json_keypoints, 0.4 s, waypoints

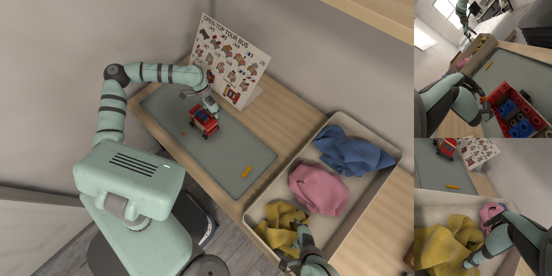R 393 -363 134, 0 0 -100, 88 48 0, 53, tips 13 -5 105, 13 84 105, 5 36 62. L 516 168 134, 0 -3 -100, -2 100 -3, 5, tips 15 -26 91, 15 -50 92, 5 -38 53. Base. Camera 227 -146 897, 24 31 -92, 72 -69 -4
{"right": {"points": [392.8, -363.2, 254.3, 360.5, -380.1, 134.3, 424.6, -345.3, 134.3], "thumb": [12.9, -5.3, 104.8], "index": [12.6, 84.2, 105.4], "middle": [5.2, 36.4, 62.1]}, "left": {"points": [516.1, 171.7, 254.1, 515.8, 181.0, 133.8, 516.2, 155.9, 134.5], "thumb": [14.5, -26.2, 90.5], "index": [15.0, -50.1, 91.8], "middle": [5.3, -37.6, 52.8]}, "base": [0.0, 0.0, 0.000]}

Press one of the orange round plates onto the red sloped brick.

{"right": {"points": [392.5, -362.5, 254.1, 360.2, -379.5, 134.1, 424.1, -344.8, 134.0], "thumb": [13.0, -4.6, 105.3], "index": [12.7, 84.2, 105.6], "middle": [5.2, 36.4, 62.2]}, "left": {"points": [518.2, 166.9, 248.4, 517.9, 173.7, 128.1, 517.6, 153.7, 128.7], "thumb": [14.8, -31.0, 88.9], "index": [15.7, -45.1, 89.4], "middle": [5.3, -37.6, 52.7]}}
